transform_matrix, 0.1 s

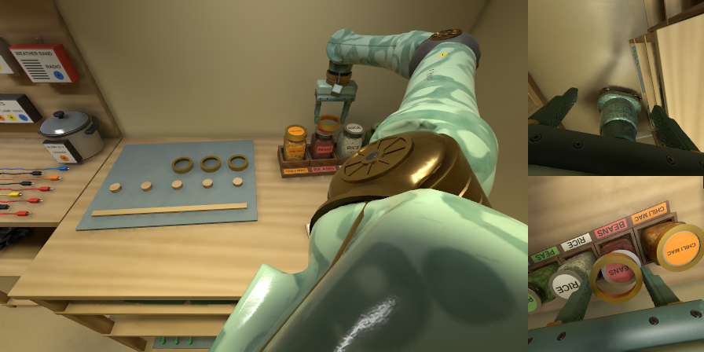R 243 -750 182, -2 0 -100, 88 48 -1, 73. L 570 149 186, -3 0 -100, 0 -100 0, 110. Base. Head -59 45. Camera 87 -71 581, 36 -61 -70, -86 -51 0
right matrix: -0.481 0.877 -0.016 0.243 0.877 0.481 0.002 -0.750 0.010 -0.013 -1.000 0.182; gripper: 0.073
left matrix: 0.999 0.000 -0.032 0.570 0.000 -1.000 0.003 0.149 -0.032 -0.003 -0.999 0.186; gripper: 0.110
base: 0.000 0.000 0.000
head: -1.035 0.779

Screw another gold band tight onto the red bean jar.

right matrix: -0.479 0.877 0.026 0.248 0.872 0.479 -0.104 -0.741 -0.104 -0.027 -0.994 0.171; gripper: 0.067
left matrix: 0.999 0.000 -0.033 0.570 0.000 -1.000 0.003 0.149 -0.033 -0.003 -0.999 0.186
